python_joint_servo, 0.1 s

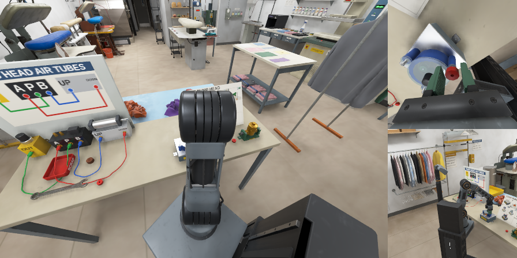R joints 48 5 126 0 48 -166, 289 -254 123, 0 0 -100, -88 -47 0, 35. Torso joints 495. Base. Head -48 45. Camera -6 106 665, 47 -52 -71, -74 -67 0
arm.servo_j([0.837, 0.093, 2.204, 0.000, 0.841, -2.899])
arm.gripper.move(0.035)
torso.move(0.495)
base.move(0.000, 0.000, 0.000)
head.move(-0.839, 0.790)

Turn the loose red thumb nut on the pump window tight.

arm.servo_j([0.838, 0.093, 2.205, 0.001, 0.841, -2.897])
arm.gripper.move(0.016)
head.move(-0.837, 0.790)
